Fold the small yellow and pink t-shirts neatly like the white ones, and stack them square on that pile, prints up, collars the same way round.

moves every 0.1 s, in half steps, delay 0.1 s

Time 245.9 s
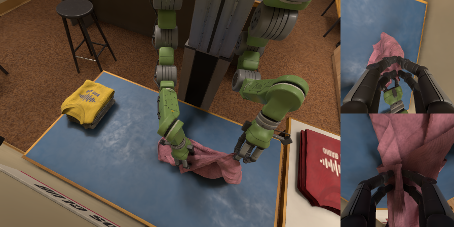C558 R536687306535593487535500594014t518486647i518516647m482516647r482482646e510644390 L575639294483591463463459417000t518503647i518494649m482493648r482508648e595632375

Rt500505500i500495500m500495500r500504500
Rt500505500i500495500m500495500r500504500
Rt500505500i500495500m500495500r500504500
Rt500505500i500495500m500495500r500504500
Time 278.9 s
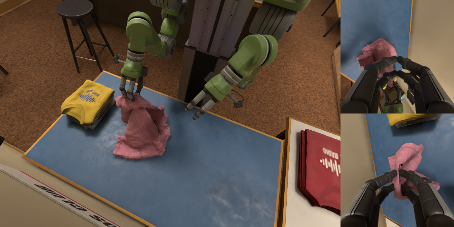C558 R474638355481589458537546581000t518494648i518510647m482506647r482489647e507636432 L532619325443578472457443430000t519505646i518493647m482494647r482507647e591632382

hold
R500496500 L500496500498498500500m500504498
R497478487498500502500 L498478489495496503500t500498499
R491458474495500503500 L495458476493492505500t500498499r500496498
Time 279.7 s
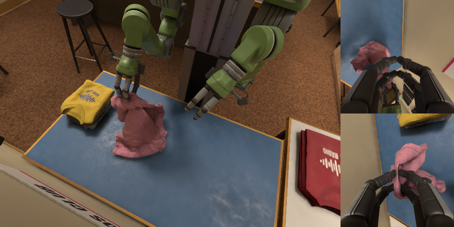C558 R471629348479587455536550579000t518494648i518510647m482506647r482489647e504631424 L530609319443574466462439431000t519506646i518493647m482494646r482507646e588628376

R487446467491500502500 L488446469493496505500i500504498
R487446467491500502500 L486448468493496505500e475478456
R485448466491500504500e480484449 L487450467491496504500e475478456
R485450464491500504500 L485450466491498504500
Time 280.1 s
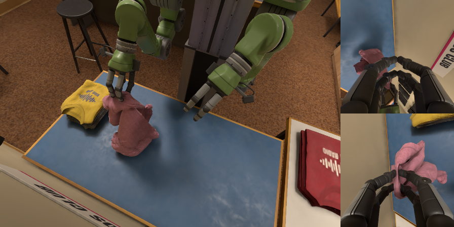C558 R468618340478584450535555576000t518494648i518510647m482506647r482489647e501625416 L527598312442571460466434433000t519506645i518493647m482494646r482507646e583622368

R485452462493500505500 L485452464493496505500m500503498
R485452462493500505500 L485452464491496504500
R485452464491500504500 L485454464491496504500
R484454462491500504500 L485454464491496504500
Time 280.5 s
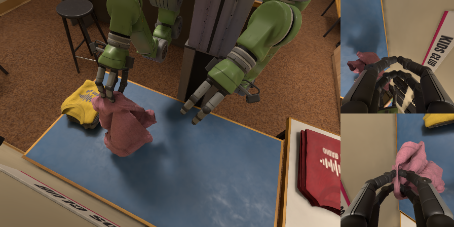C558 R465608331475581446533559573000t518494648i518510647m482506647r482489648e497620405 L523588303441567455469430436000t519506645i518493647m482494646r482506646e578616360

R482458459491500502500 L483456464493498505500
R482460459491500502500 L482458461495498503500
R482462457493500503500 L482462457495498503500
R483462456495500503500 L482462457
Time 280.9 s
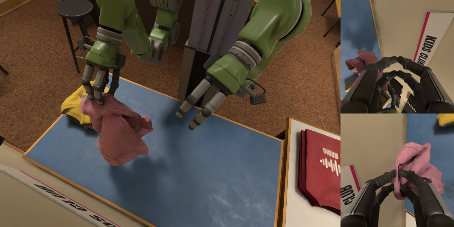C558 R461599322474577442532564570000t518494648i518510647m482506647r482489648e493615397 L519579295440564451472426439000t519506645i518493647m482493646r482506646e574609353

R481462455495500503500 L483462456
R479464455 L483464456498500502500
R479466455494500501500 L481466455
R479466453494500501500 L479466455496500501500t500498499i500503498
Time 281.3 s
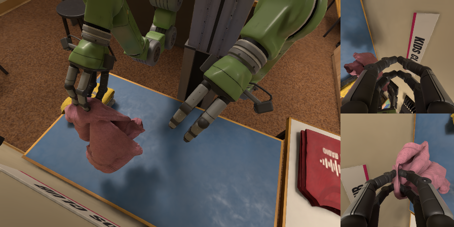C558 R456591311472576441531566569000t518494648i518510647m482506647r482489648e489609387 L515572285440563450472425440000t519506645i518493647m482493646r482506646e570601345

R478468450493500503500 L479466453
R477470452 L482470451497500504500r500497498
R484476462496500501500 L486476460497500504500
R489482473496500501500 L489482473
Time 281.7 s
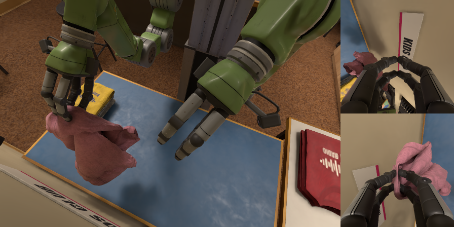C558 R451585300472574438530568567000t518494648i518510647m482506647r482489648e485602379 L510565274440562449472424441000t519506645i518493646m482493646r482506646e567593338

R495490487 L496488489
hold
hold
hold
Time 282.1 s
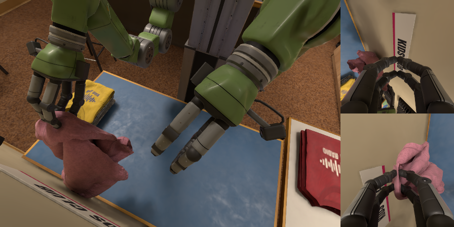C558 R449583296472573437530569566000t518494648i518510647m482506647r482489648e484600376 L509563270439561449473424441000t519506645i518493646m482494646r482507646e566591336

hold
R502500502
hold
hold
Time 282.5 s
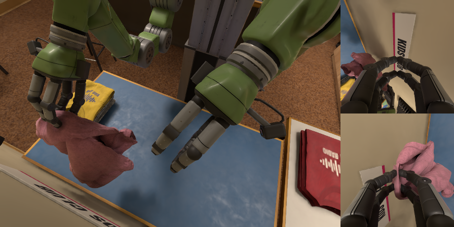C558 R449583296471572437530569566000t518494648i518510647m482506647r482489648e484601376 L509563270439561449473423442000t519506645i518493646m482494646r482507646e566591336

hold
hold
hold
hold
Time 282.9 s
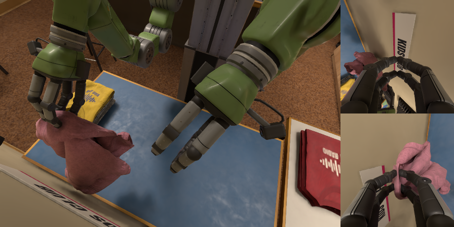C558 R449583296471572437530569566000t518494648i518510647m482506647r482489648e484601376 L509563270439561449473423442000t519506645i518493646m482494646r482507646e566591336

hold
hold
hold
hold
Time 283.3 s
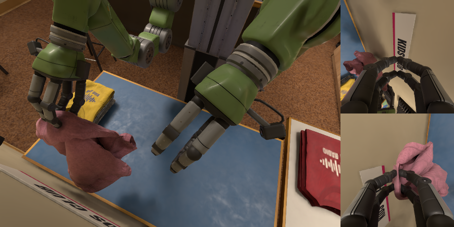C558 R449583296471572437530569566000t518494648i518510647m482506647r482489648e484601376 L509563270439561449473423442000t519506645i518493646m482494646r482507646e566591336

hold
hold
Li500504499
hold
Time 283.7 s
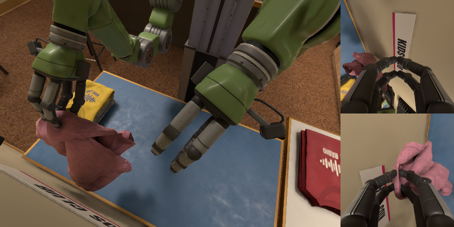C558 R449583296471572437530569566000t518494648i518510647m482506647r482489648e484601376 L509563270439561449473423442000t519506645i518493646m482494646r482507646e566591336

hold
Li500504498
hold
hold
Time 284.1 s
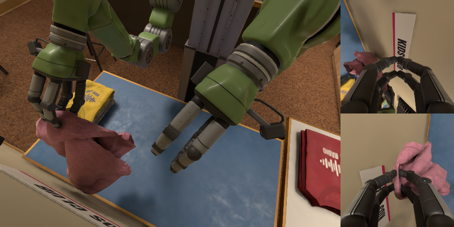C558 R449583296471572437530569566000t518494648i518510647m482506647r482489648e484601376 L509563270439561449473423442000t519506645i518493647m482494646r482507646e566591336

hold
hold
hold
hold
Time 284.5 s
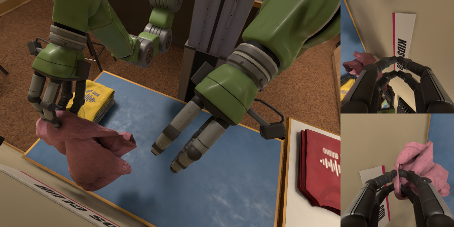C558 R449583296471572437530569566000t518494648i518510647m482506647r482489648e484601376 L509563270439561449473423442000t519506645i518493646m482494646r482507646e566591336

hold
hold
hold
hold
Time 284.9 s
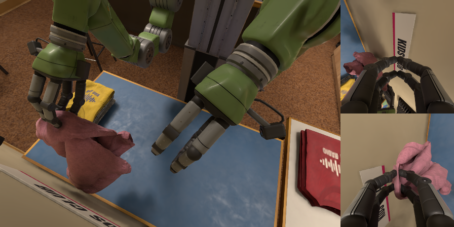C558 R449583296471572437530569566000t518494648i518510647m482506647r482489648e484601376 L509563270439561449473423442000t519506645i518493646m482494646r482507646e566591336

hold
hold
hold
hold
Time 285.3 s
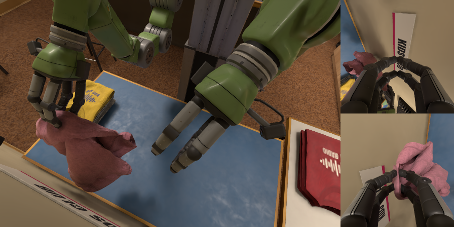C558 R449583296471572437530569566000t518494648i518510647m482506647r482489648e484601376 L509563270439561449473423442000t519506645i518493646m482494646r482507646e566591336

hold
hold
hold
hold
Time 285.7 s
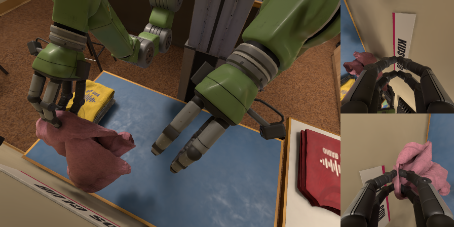C558 R449583296471572437530569566000t518494648i518510647m482506647r482489648e484601376 L509563270439561449473423442000t519506645i518493646m482494646r482507646e566591336

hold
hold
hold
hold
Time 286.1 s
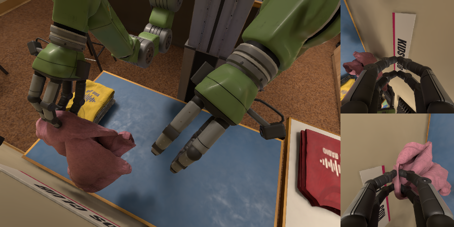C558 R449583296471572437530569566000t518494648i518510647m482506647r482489648e484601376 L509563270439561449473423442000t519506645i518493646m482494646r482507646e566591336

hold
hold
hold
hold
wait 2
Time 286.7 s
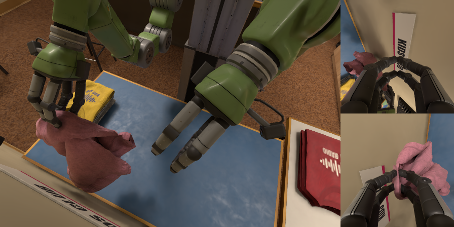C558 R449583296471572437530569566000t518494648i518510647m482506647r482489648e484601376 L509563270439561449473423442000t519506645i518493646m482494646r482507646e566591336

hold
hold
L501508513503496505500t500499499i500503499
L503520525509494508500t500502500i500499500m500499500r500500499
L503534535514490513500t500507501i500493501m500493501r500507501
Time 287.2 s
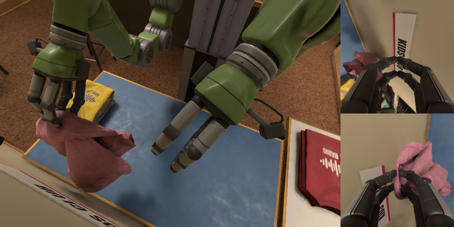C558 R449583296471572437530569566000t518494648i518510647m482506647r482489648e484601376 L509563270439560448475424441000t519506645i518493646m482494646r482507646e566592337

L503542544517488518500t500509501i500491501m500491501r500509501
L502550547519486518500t500510501i500490501m500489501r500511501
L502550547519486518500t500505500i500495500m500494500r500506500
L499550545519486518500t500505500i500494500m500494500r500506500
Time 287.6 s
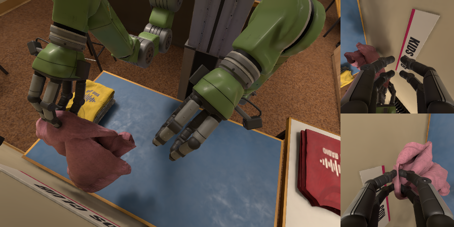C558 R449583296472572437530569566000t518494648i518510647m482506647r482489648e484601376 L509572279436559450489429431014t519515646i518485647m482486647r482515646e567603341

L497550542519488518500m500496500
L495552542521488519500t500505500i500494499m500495500r500505500
L495552542521486519500
L493552542518486520500t500505500i500495500m500495500r500505500
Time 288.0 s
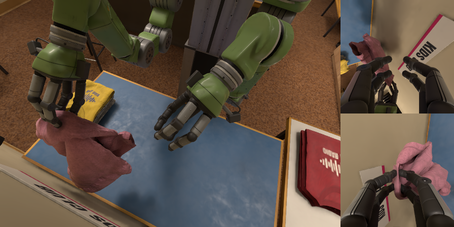C558 R449583296472572437530569566000t518494648i518510647m482506647r482489648e484601376 L508583288433556451506439421025t519521646i518480647m482480647r482520646e569616348

L493554542518488520500
L492554539521488519500t500505500i500495500m500495500r500505500
L490552537519486518500t500503500i500497500m500497500r500503500
L488554536519488518500t500505500i500495500m500495500r500505500
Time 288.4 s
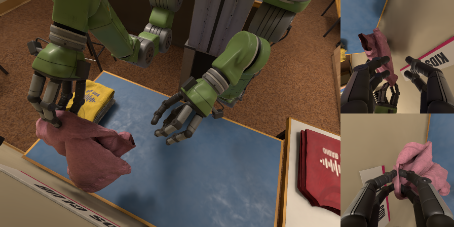C558 R449583296471572437530569566000t518494648i518510647m482506647r482489648e484601376 L506594296430553452522452415035t519526646i518475647m482475647r482525646e572629356

L486556536517488518500t500502500i500497500m500497500r500503500
L485556534515488515500t500505500i500494500m500494500r500506500
L485556534515488515500t500502500i500497500m500497500r500503500
L485556534517490516500t500506500i500493500m500493500r500506500
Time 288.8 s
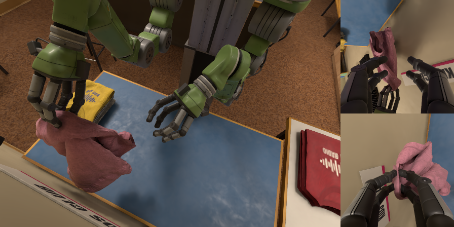C558 R449583296471572437530569566000t518494648i518510647m482506647r482489648e484601376 L503606303428550451536467413044t519530646i518470647m482470647r482530647e575640366

L483558533517490516500t500503500i500497500m500497500r500503500
L481558533515488515500t500507500i500493500m500493500r500507500
L479558532515488517500t500502500i500497500m500498500r500503500
L479560532515490517500t500507500i500493500m500493500r500507500
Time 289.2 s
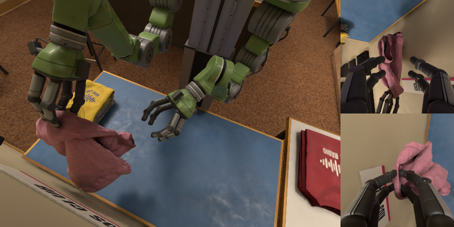C558 R449583296471572437530569566000t518494648i518510647m482506647r482489648e484601376 L499619310427548451546482413055t519536646i518465647m482465647r482535646e580648376

L479558530515490515500t500502500i500497500m500497500r500503500
L482548525512492513500t500506500i500494500m500494500r500506500
L488534518508494510500
L494518509505496505500
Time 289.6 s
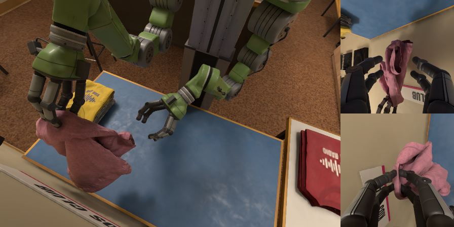C558 R449583296471572437530569566000t518494648i518510647m482506647r482489648e484601376 L495631316426544450554496416065t519541646i518459647m482459647r482541647e586654384

L499504504
hold
hold
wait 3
L502496500
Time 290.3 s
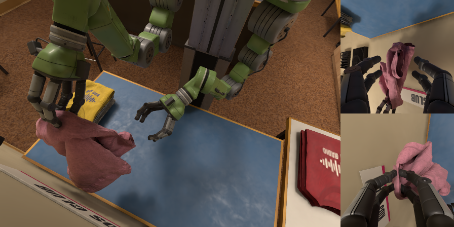C558 R449583296471572437530569566000t518494648i518510647m482506647r482489648e484601376 L494633317426544450556499417071t519544646i518456647m482457647r482544647e587654385

hold
L502498502
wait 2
L495502497t500499500i500501500r500499500
L488504491t500497500i500502500m500502500r500498500
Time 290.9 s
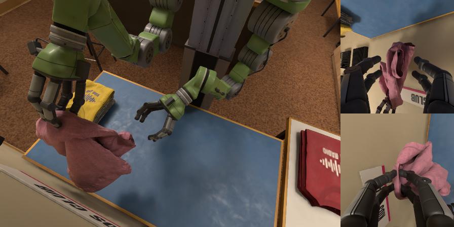C558 R449583296471572437530569566000t518494648i518510647m482506647r482489648e484601376 L494633317426544450556499417071t519544646i518456647m482457647r482544647e587654385

L481508484t500495500i500506500m500506500r500494500
L474510478t500498500i500502500m500502500r500498500
L470510477500500502500t500496500i500505500m500505500r500495500
L472512478t500491499i500512498m500512498r500487498
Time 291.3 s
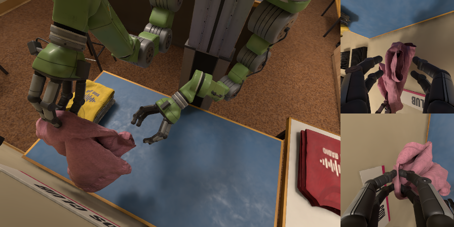C558 R449583296471572437530569566000t518494648i518510647m482506647r482489648e484601376 L489635313426544450556499417064t519540646i518460647m482460647r482540647e584654383

L472512478t500499500i500502500m500502500r500498500
L472510478t500494499i500508499m500509499r500492499
L472510478t500501501i500497501m500497501r500503501
L474512480i500499500m500499500r500501500
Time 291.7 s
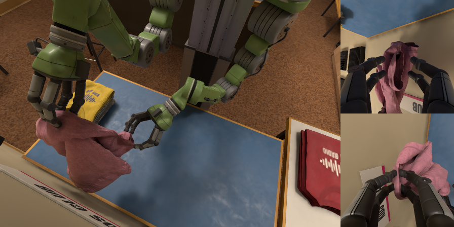C558 R449583296471572437530569566000t518494648i518510647m482506647r482489648e484601376 L483637308425543450556500417053t519536646i518466646m482466646r482534646e580653379

L479508483t500501501r500503501
L484504488i500499500
L493502494
hold
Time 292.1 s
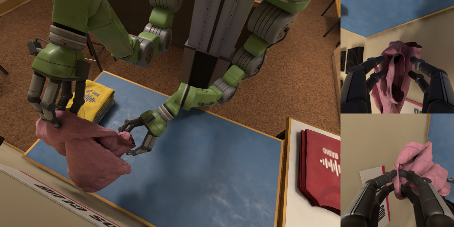C558 R449583296471572437530569566000t518494648i518510647m482506647r482489648e484601376 L478639304425544450556500417053t519535647i518465646m482465646r482535647e576652376

hold
hold
hold
Lt500495500i500505500m500505500r500495500
hold
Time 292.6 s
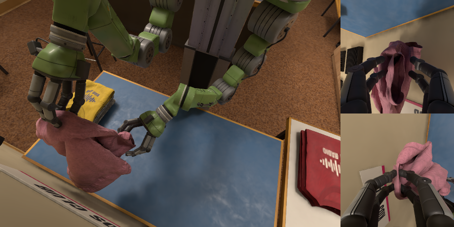C558 R449583296471572437530569566000t518494648i518510647m482506647r482489648e484601376 L477640304425543450556500417053t519535647i518465646m482465646r482535647e576652376

Lt500495500i500505500r500495500
Lt500494500i500505500m500505500r500495500
Lt500494500i500505500r500495500
Lt500494500i500505500m500505500r500494500
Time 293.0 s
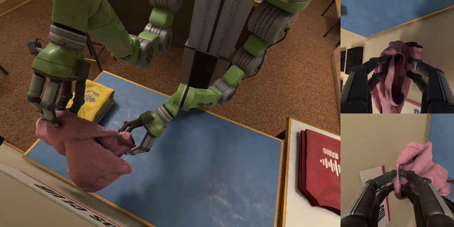C558 R449583296471572437530569566000t518494648i518510647m482506647r482489648e484601376 L477640304425543450556500417040t519527647i518471646m482471646r482529647e576652376

Lt500494500i500505500m500504500r500494500
Lt500494500i500505500m500504500r500494500
Lt500494500i500505500m500504500r500494500
Lt500494500i500505500m500504500r500494500
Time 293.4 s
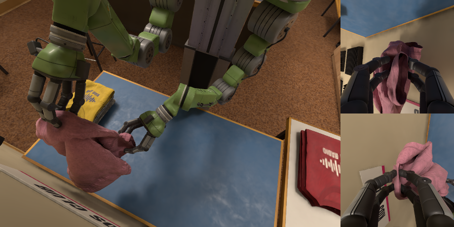C558 R449583296471572437530569566000t518494648i518510647m482506647r482489648e484601376 L477640304425544450556500417026t519520647i518477646m482476646r482522647e576652376

Lt500494500i500504500m500504500r500494500
Lt500494500i500504500m500504500r500494500
Lt500494500i500504500m500504500r500494500
Lt500494499i500504500m500504500r500494499
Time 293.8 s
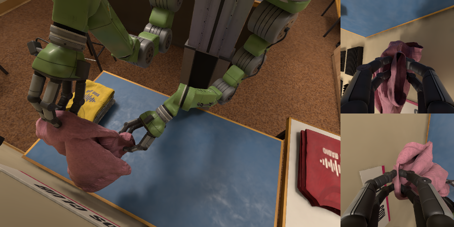C558 R449583296471572437530569566000t518494648i518510647m482506647r482489648e484601376 L477640304425543450556500417014t519512647i518482646m482481646r482515647e576652376

Lt500494499i500505500m500504500r500494499
Lt500495500i500505500m500504500r500495500
Lt500496500i500505500m500504500r500496500
Lt500496500i500505500m500504500r500496500
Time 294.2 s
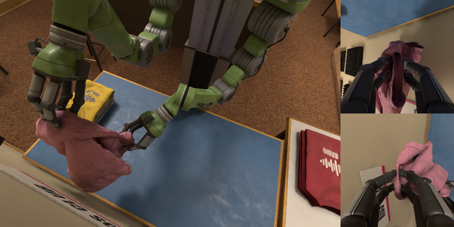C558 R449583296471572437530569566000t518494648i518510647m482506647r482489648e484601376 L477640304425544450556500417002t519505646i518487646m482485646r482509647e576652376

Lt500495500i500505500m500504500r500495500
Li500506500m500504500r500495500
Li500507499m500504500r500495500
Lt499498499i500503499m500505500r500495500
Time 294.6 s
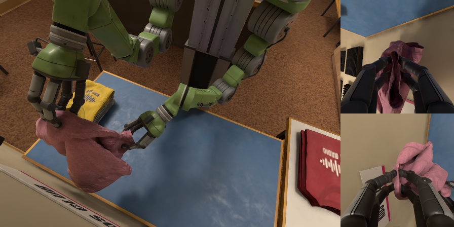C558 R449583296471572437530569566000t518494648i518510647m482506647r482489648e484601376 L477640304425544450556500417000t519504648i518488648m482488647r482505647e576652376

Li500503498m500506499
Lm500507499
Lm500508498
Lt500493497i500510496m500510496r500489495
Lt500483491i500525488m500524487r500474485
Lt500474483i500537477m500536476r500463473
Lt500472481i500540473m500540472r500459469
hold
Li500540474m500540473r500460470
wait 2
L511490496499504496500
L520480490498508489500
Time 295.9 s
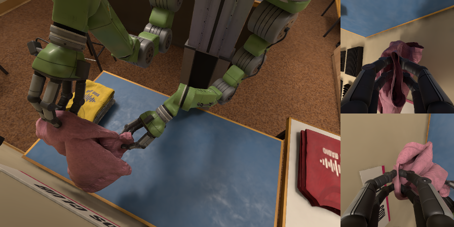C558 R449583296471572437530569566000t518494648i518510647m482506647r482489648e484601376 L477640304425543450556500417000t518503647i518488647m482489648r482504648e576652376

L530468482497510483500
L537462477496512479500
L540458476495516474500
L539456478495516474500
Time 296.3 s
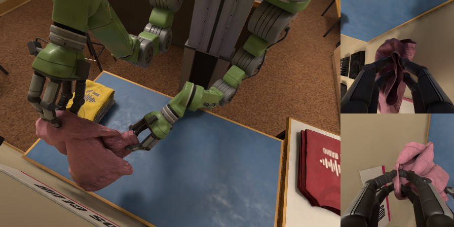C558 R449583296471572437530569566000t518494648i518510647m482506647r482489648e484601376 L483634300427551454549492413000t518503647i518488647m482489648r482504648e574649371

L537456477495514474500
L536456477495514474500
L535454479493514474500
L533454480493514474500
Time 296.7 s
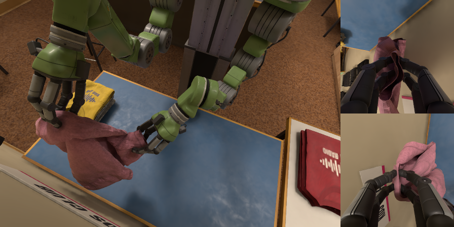C558 R449583296471572437530569566000t518494648i518510647m482506647r482489648e484601376 L491626295433562460537481409000t518503647i518488647m482489648r482504648e570640362

L531456480491512474500
L531456480489510475500
L529456478487510475500
L528454475487510475500
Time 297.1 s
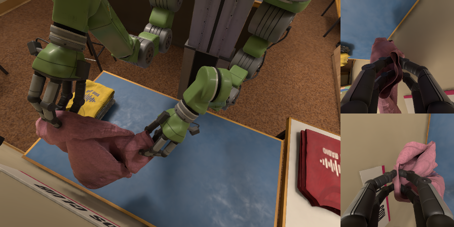C558 R449583296471572437530569566000t518494648i518510647m482506647r482489648e484601376 L498617290441571461524469408000t519503647i518488647m482489648r482504648e566630354

L525454477487510475500
L523456476487510475500
L521454476485508474500
L519452477485508474500
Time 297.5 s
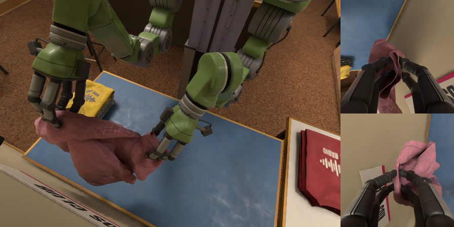C558 R449583296471572437530569566000t518494648i518510647m482506647r482489648e484601376 L503608284452577459510458410000t519503647i518488647m482489648r482505648e563619349

L517452479487510475500
L516452481487510477500
L514450482484506478500
L512448484481504482500
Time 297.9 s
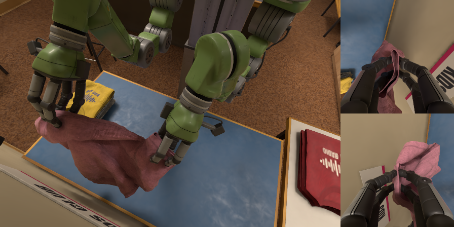C558 R449583296471572437530569566000t518494648i518510647m482506647r482489648e484601376 L507598279464581453495448414000t518502647i518488647m482489648r482505648e561607347

L510444484479504483500
L508446483479504483500
L508444483479502483500
L507442485479502483500
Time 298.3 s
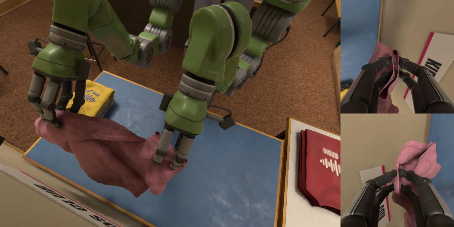C558 R449583296471572437530569566000t518494648i518510647m482506647r482489648e484601376 L509587275473578444485439423000t518502647i518488647m482490647r482505648e558598347

L503440484481504484500
L503442486481504484500
L502452488484502487500
L501464494488502491500
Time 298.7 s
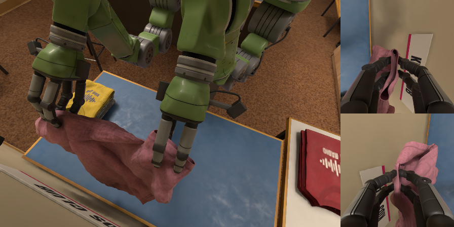C558 R449583296471572437530569566000t518494648i518510647m482506647r482489648e484601376 L510575270480572434475431432000t518502647i518488647m482490647r482505648e554590347

L502480498
L502494500496500499500
hold
hold
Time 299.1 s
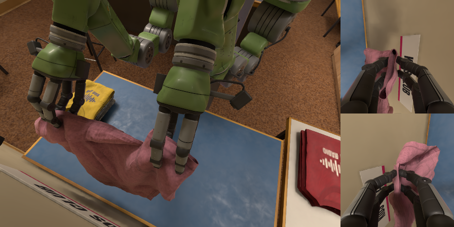C558 R449583296472572437530569566000t518494648i518510647m482506647r482489648e484601376 L509570269483569430472428436000t518502647i518488647m482490647r482505648e553588347

hold
hold
hold
hold
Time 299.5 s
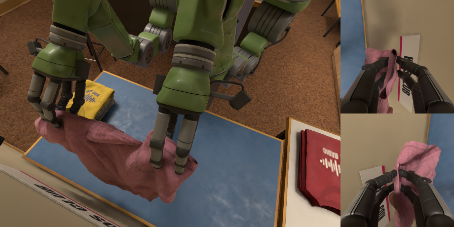C558 R449583296472572437530569566000t518494648i518510647m482506647r482489648e484601376 L509570269483569429472428437000t518502647i518488647m482490647r482505648e553588347

L504498503
hold
hold
hold
